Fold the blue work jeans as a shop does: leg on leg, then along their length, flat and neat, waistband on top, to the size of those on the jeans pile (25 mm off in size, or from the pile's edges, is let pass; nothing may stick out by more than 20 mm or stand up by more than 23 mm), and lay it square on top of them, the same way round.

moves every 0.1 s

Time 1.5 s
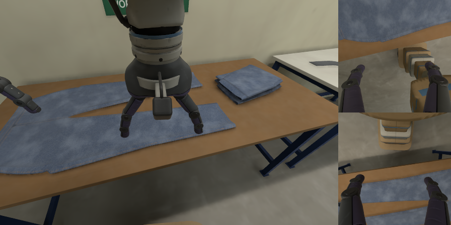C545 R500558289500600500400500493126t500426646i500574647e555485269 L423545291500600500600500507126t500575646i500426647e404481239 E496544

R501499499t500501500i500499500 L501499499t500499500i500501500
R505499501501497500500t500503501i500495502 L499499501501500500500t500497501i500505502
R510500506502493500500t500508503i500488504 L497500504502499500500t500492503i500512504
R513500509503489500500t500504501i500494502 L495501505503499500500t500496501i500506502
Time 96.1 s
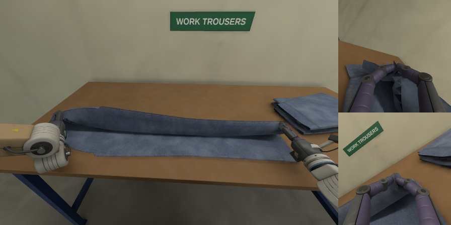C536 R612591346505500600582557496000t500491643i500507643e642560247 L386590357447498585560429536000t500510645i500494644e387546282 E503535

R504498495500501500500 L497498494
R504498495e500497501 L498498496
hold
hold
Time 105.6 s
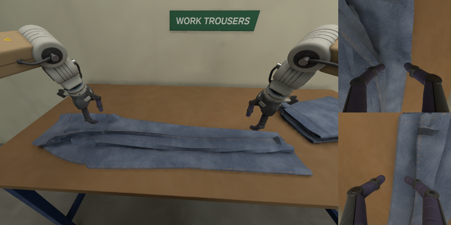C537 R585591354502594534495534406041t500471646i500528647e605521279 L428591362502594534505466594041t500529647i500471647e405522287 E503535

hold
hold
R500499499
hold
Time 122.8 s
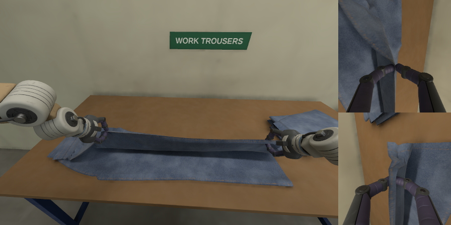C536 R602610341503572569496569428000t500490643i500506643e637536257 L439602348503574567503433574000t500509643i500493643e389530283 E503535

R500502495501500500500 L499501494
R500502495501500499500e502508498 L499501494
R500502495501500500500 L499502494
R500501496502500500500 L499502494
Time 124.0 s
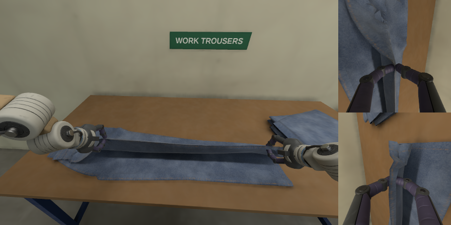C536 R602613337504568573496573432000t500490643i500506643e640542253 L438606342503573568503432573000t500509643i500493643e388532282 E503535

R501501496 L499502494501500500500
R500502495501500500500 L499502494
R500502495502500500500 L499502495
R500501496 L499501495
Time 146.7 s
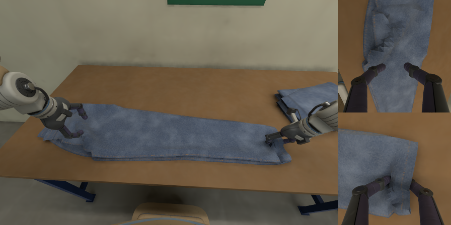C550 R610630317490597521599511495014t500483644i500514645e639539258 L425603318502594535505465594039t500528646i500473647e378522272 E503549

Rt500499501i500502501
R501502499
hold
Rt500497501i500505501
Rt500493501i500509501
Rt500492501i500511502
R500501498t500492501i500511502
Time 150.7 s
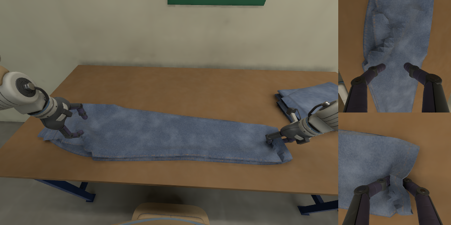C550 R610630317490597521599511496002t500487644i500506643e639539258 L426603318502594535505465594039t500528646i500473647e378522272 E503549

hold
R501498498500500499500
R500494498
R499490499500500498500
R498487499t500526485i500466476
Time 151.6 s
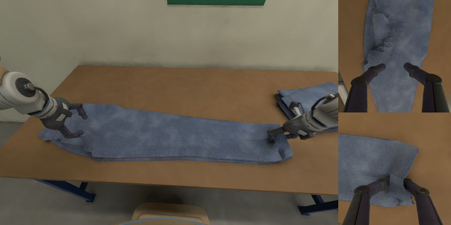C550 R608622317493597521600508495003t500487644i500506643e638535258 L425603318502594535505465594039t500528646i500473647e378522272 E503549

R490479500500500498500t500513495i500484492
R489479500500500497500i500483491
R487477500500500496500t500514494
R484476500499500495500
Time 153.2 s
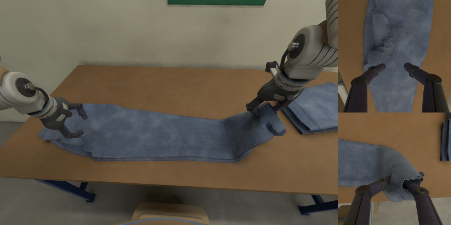C550 R576586318514597520599487495002t500488644i500507644e606499273 L426603318502594535505465594039t500528646i500473647e378522272 E503549

R492492499
Rt500529482
R501498499
hold
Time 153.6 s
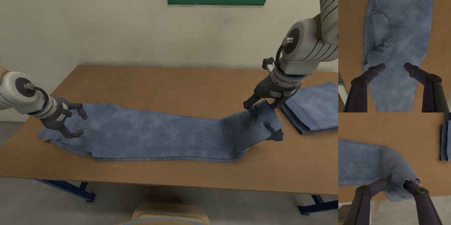C550 R574584318515597520599486495002t500488644i500507644e603497273 L426603318502594535505465594039t500528646i500473647e378522272 E503549

hold
hold
R501499499
R502499498
hold
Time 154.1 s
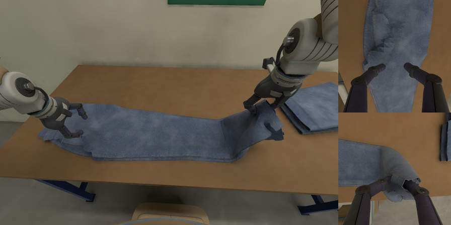C550 R574584318515597520599486495002t500488644i500507644e604497273 L426603318502594535505465594039t500528646i500473647e378522272 E503549

R501499499
hold
hold
hold
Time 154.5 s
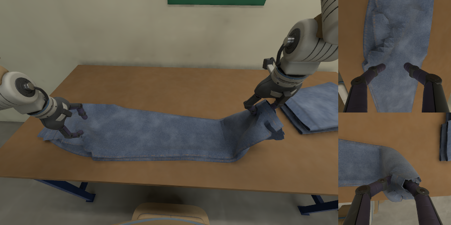C550 R574584318515597520599486495002t500488644i500507644e604497273 L426603318502594535505465594039t500528646i500473647e378522272 E503549

hold
hold
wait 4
B500502500
B500510500
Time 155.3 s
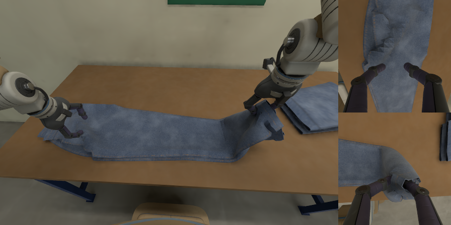C550 R574584318515597520599486495002t500488644i500507644e604498273 L425603318502594535505465594039t500528646i500473647e378522272 E503549

B500522500
R497498499500500499500 B500535500
R495497499 B500545500
B500554500
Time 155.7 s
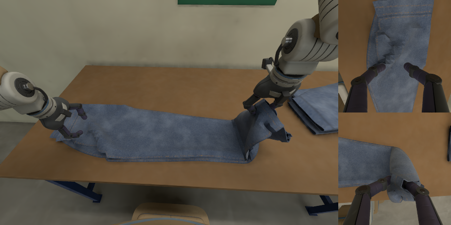C550 R573584318515597520599485495002t500488644i500507644e605497274 L425603318502594535505465594039t500528646i500473647e381522272 E503549

B500560500
B500563500
B500561501
B500558501
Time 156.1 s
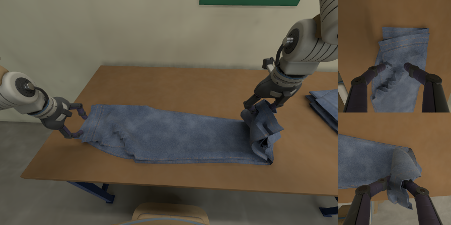C550 R574584318515597520599485495002t500488644i500507644e607497273 L426603318502594535505465594039t500528646i500473647e382522272 E503549

B500551500
B500543500
B500532500
B500519500
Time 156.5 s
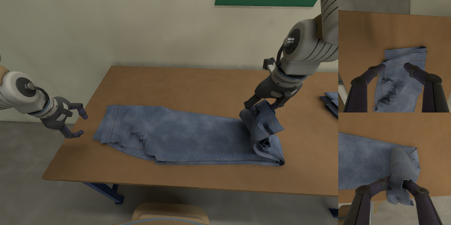C550 R575584318516597520599485495002t500488644i500507644e606497273 L426603318503594535505465594039t500528646i500473647e381522272 E503549

hold
R503499498
hold
hold
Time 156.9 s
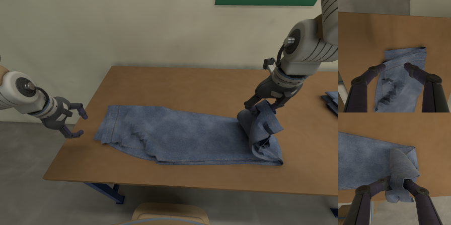C550 R574584318515597520599486495002t500488644i500507644e603498273 L426603318502594535505465594039t500528646i500473647e378522272 E503549

hold
hold
hold
hold
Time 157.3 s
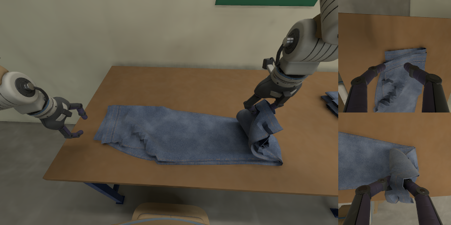C550 R574584318515597520599485495002t500488644i500507644e603497273 L426603318502594535505465594039t500528646i500473647e378522272 E503549

hold
hold
hold
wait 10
R502498499 B500502500
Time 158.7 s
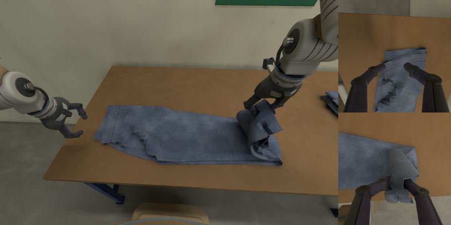C550 R574584318515597520599485495002t500488644i500507644e603497273 L426603318502594535505465594039t500528646i500473647e378522272 E503549

R504498499 B500503500
R504498499 B499504500
R506499499 B499505500
R507499499 B499507500
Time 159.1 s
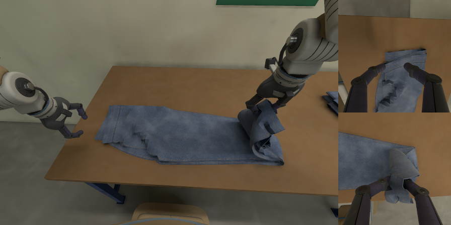C550 R576584318515597520599485495002t500488644i500507644e605498273 L426603318502594535505465594039t500528646i500473647e378522272 E503549

R508499500 B499508500
R508498500 B499508500
R510498499 B499509500
R511498499 B498511500
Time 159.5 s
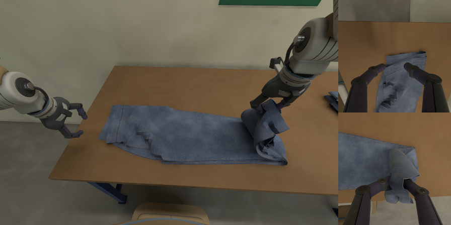C550 R579584319515597520599485495002t500488644i500507644e607498272 L426603318502594535505465594039t500528646i500473647e378522272 E503549

R511498500 B498512500
R512498500 B498512500
R513499500 B498513500
R515499500 B498514500
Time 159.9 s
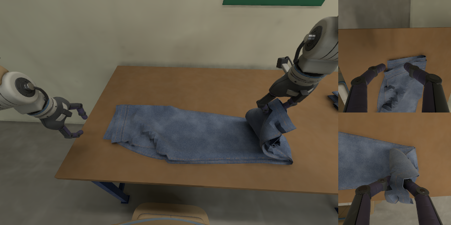C550 R585584319515597520599486495002t500488644i500507644e611499270 L425603318502594535505465594039t500528646i500473647e378522272 E503549

R515498500 B498514500
R515498500 B498515500
R515499500 B498516500
R516499500 B498516500
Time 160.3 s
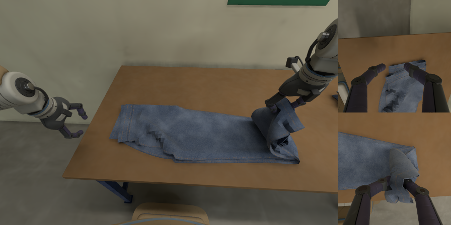C550 R592584320515597520599486495002t500488644i500507644e615500268 L425603318502594535505465594039t500528646i500473647e378522272 E503549

R516498500 B498516500
R516498500 B497516500
R516499500 B497516500
R517499500 B498517500
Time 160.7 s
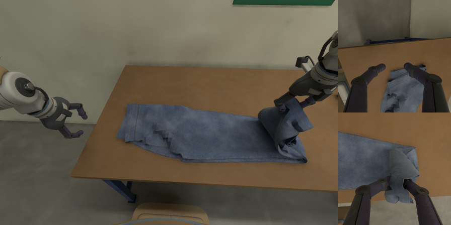C550 R599584321515597520599486495002t500488644i500507644e619502265 L425603318502594535505465594039t500528646i500473647e378522272 E503549

R517498501 B498517500
R516498501 B498516500
R516498500 B498516500
R516498500e503500496 B497516500
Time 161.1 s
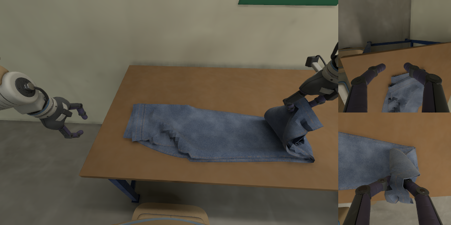C550 R606584322515597520599486495002t500488644i500507644e622504263 L425603318502594535505465594039t500528646i500473647e378522272 E503549

R516499500 B497516500
R514498500 B498515500
R514498500 B498514500
R514499500 B498514500
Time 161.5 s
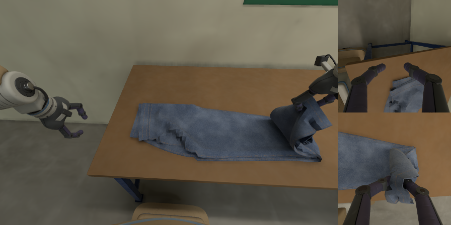C550 R613584322515597520599486495002t500488644i500507644e625504261 L426603318502594535505465594039t500528646i500473647e378522272 E503549

R513499500 B498513500
R511498500 B498512500
R512498500 B499512500
R511498499 B499511500
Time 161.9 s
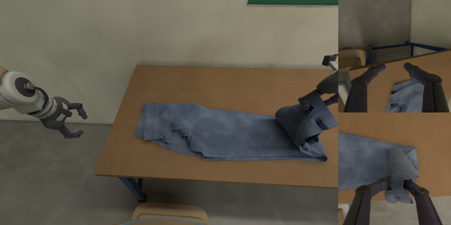C550 R618584323515597520599486495002t500488644i500507644e626505260 L425603318502594535505465594039t500528646i500473647e378522272 E503549

R509499500 B499510500
R508499499 B499509500
R507498499 B499507500
R506498499 B499506500
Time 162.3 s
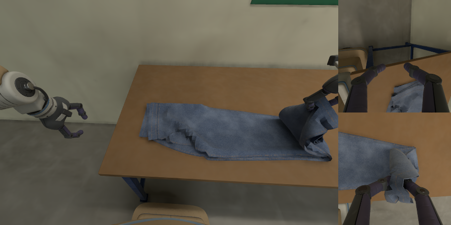C550 R622584323515597520599485495002t500488644i500507644e627506259 L425603318502594535505465594039t500528646i500473647e378522272 E503549

R506499499 B499505500
R504499500 B499504500
R502498499 B499503500
R501498499
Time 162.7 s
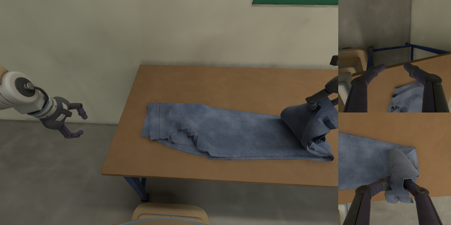C550 R624584323515597520599485495002t500488644i500507644e628506259 L425603318502594535505465594039t500528646i500473647e378522272 E503549

B500501500
hold
hold
hold
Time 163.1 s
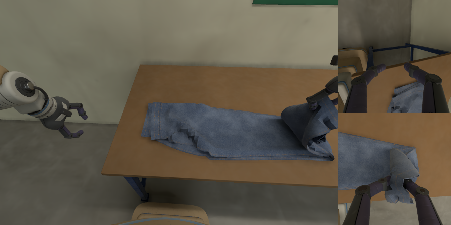C550 R624584323515597520599485495002t500488644i500507644e627506259 L425603318502594535505465594039t500528646i500473647e378522272 E503549

hold
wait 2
R495500499500500497500
R491501499500500495500
R488502499500500493500
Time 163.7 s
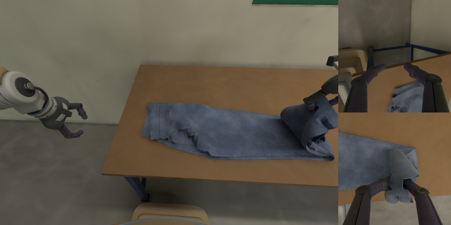C550 R623585324518596520598483495002t500488644i500507644e626506260 L425603318502594535505465594039t500528646i500473647e378522272 E503549

R487503499499500492500
R486504499499500491500
R485504500500500491500
R485504500500500490500
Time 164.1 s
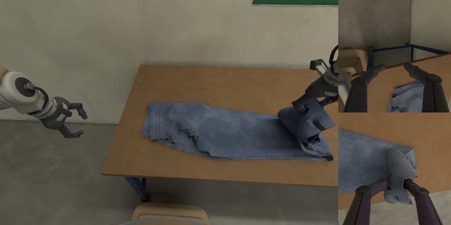C550 R617587324532593519595469495002t500489644i500507644e619504267 L425603318502594535505465594039t500528646i500473647e378522272 E503549

R484506499499500489500
R483508499499499488500
R484508500500500488500e462499525
R484509500500500487500e456498524
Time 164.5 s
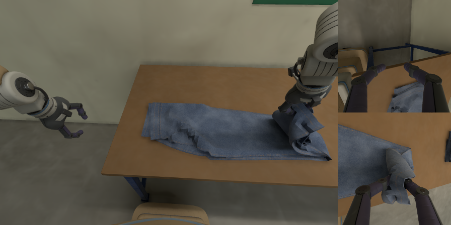C550 R610591324547586519588453496002t500489644i500507644e606503276 L425603318502594535505465594039t500528646i500473647e378522272 E503549

R485509499499500487500e456503523
R486509499499500490500e460506519
R488510499499500492500e465506514
R488511499500500493500e467510514
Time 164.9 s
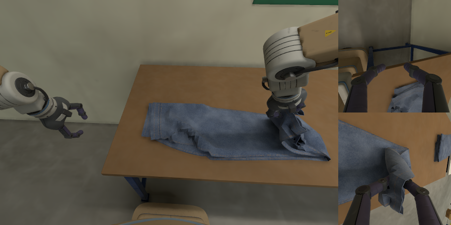C550 R605594324560578518580440496002t500489644i500507644e589504284 L426603318502594535505465594039t500528646i500473647e379522272 E503549

R488511499500500493500
R490510500500500494500
R491511499499500494500e473515509
R492510499500500494500e471514507
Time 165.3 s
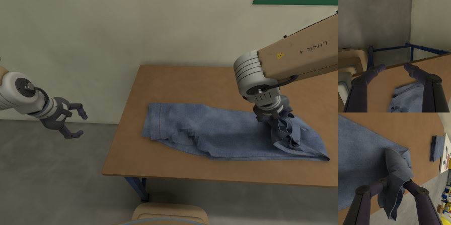C550 R600600324568571517573431496002t500489644i500507644e577510289 L426603318502594535505465594039t500528646i500473647e378522272 E503549

R493510499500500494500e474515506
R494509499500500495500
R495509499500500495500i500460469
R496508499500499496500
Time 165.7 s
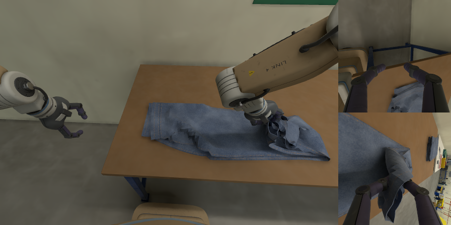C550 R597605324574565517567425496002t500489644i500507644e567516291 L426603318502594535505465594039t500528646i500473647e379522272 E503549

R497506499500499497500
R498503499500500498500
hold
hold
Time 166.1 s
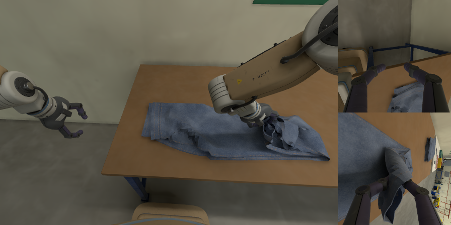C550 R596607325576563517564423497002t500489644i500507644e564519292 L426603318502594535505465594039t500528646i500473647e379522272 E503549

hold
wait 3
R499502499
R496506499
R495508500
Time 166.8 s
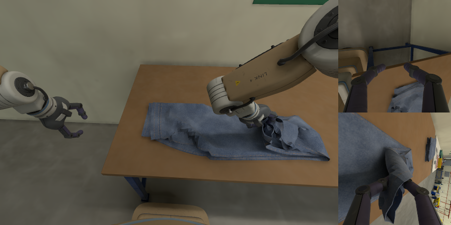C550 R595608325576563517564423497002t500489644i500507644e563521292 L426603318502594535505465594039t500528646i500473647e379522272 E503549

R494509500
R494510500
R494510500
R494509500
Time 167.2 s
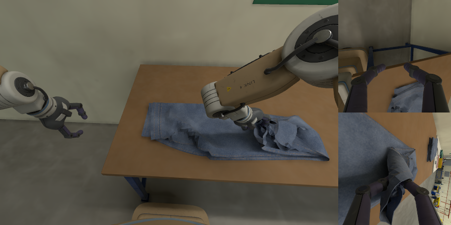C550 R592613325576563517564423497002t500489644i500507644e561526293 L426603318502594535505465594039t500528646i500473647e379522272 E503549

R493510500
R494508500
R495507499t500524486i500465476
R496505499t500519491i500472484
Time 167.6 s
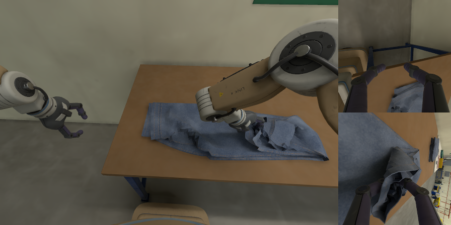C550 R589617326576563517564423497002t500489644i500507645e559530293 L426603318502594535505465594039t500528646i500473647e379522272 E503549

R497503499t500513495i500480490
R498501499t500510496i500484492
Rt500510496i500485493
R500499499t500507497i500490495
